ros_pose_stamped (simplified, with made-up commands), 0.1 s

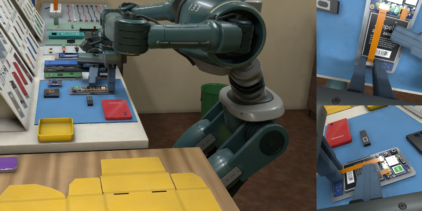R 417 -8 23, 15 89 -43, 99 -15 2, 0. L 360 22 20, 0 0 -100, -1 -100 0, 13. Base. Camera 507 1454 487, -19 -92 -34, -98 19 5
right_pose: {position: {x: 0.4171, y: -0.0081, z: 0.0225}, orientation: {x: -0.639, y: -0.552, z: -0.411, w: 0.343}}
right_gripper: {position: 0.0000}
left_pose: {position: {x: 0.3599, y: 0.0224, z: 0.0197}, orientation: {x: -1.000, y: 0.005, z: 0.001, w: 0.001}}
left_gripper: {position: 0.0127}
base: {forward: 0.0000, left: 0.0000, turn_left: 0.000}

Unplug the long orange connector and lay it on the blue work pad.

right_pose: {position: {x: 0.4156, y: -0.0097, z: 0.0080}, orientation: {x: -0.647, y: -0.557, z: -0.395, w: 0.339}}
left_pose: {position: {x: 0.3610, y: 0.0225, z: 0.0199}, orientation: {x: -1.000, y: 0.004, z: 0.003, w: 0.001}}
left_gripper: {position: 0.0085}
base: {forward: -0.0001, left: -0.0001, turn_left: 0.000}
